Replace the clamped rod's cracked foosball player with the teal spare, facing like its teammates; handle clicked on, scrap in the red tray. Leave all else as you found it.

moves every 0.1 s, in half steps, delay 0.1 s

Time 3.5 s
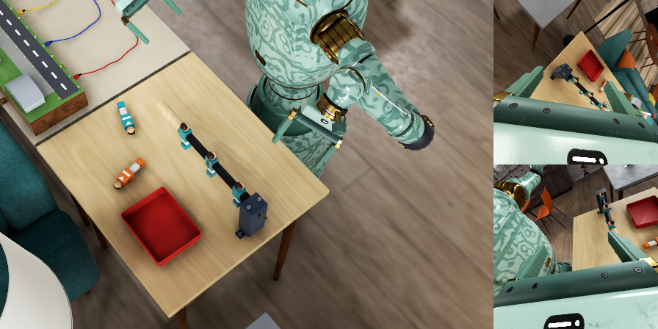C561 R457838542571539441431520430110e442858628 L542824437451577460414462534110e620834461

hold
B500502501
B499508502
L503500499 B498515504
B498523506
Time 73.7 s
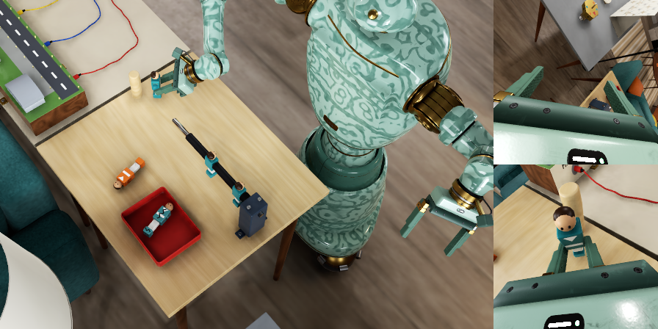C561 R447907542418557500499499600031e495848610 L612824381457577453410462521110e686834415

R518474423500452500500
R523480416500446500500
R523482415500444500500
R524482417500446500500
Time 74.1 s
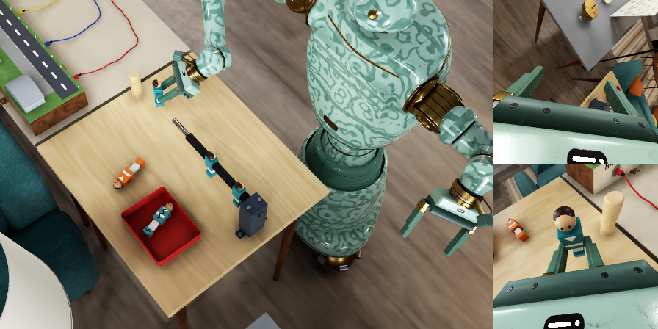C561 R451900528422557475468499595031e495845610 L612824381457577453410462521110e686834415

R527484422498450499500
R528490436498464499500
R526494452500480500500
R522496466500490500500
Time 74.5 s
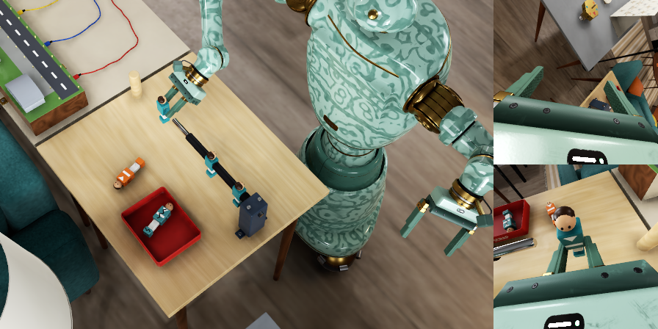C561 R456897512435558450438499579031e493845609 L612824381457577453410462521110e686834415

R518498477
R510498487
R503500497
hold
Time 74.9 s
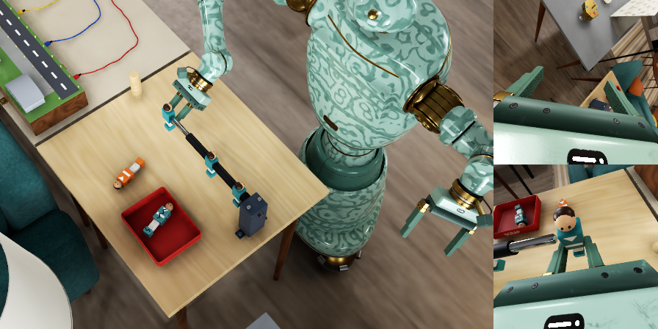C561 R460897506437558447435499576031e492848605 L612824381457577453410462521110e686834415

hold
R503500497
R507500492
R509500488
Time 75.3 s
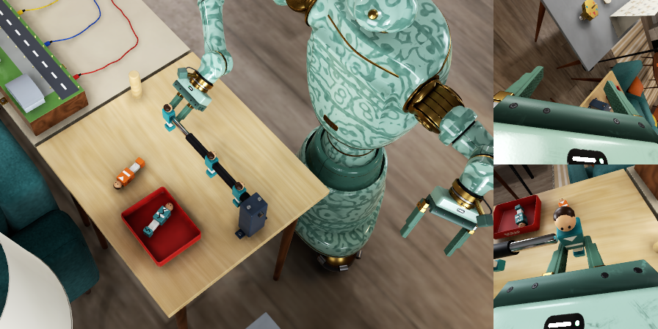C561 R460897506437558447435499576031e492848605 L612824381457577453410462521110e686834415

R509498488e494502487
R508498490
R509498493
R507498494
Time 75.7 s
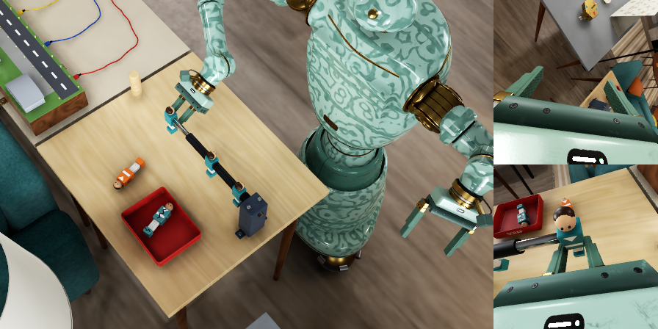C561 R462897503437558447435499576031e491849603 L612824381457577453410462521110e686833415

R503498497
hold
hold
R507498492
R516498483
